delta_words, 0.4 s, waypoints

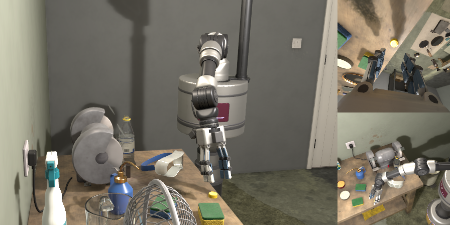R 177 539 1285, 18 94 -29, 88 -2 48, 55. Camera 622, 1 25 97, 100 -3 0

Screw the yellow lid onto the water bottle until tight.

R left 3 down 55 near 3 tipnear 1 ccw 1 tipleft 1
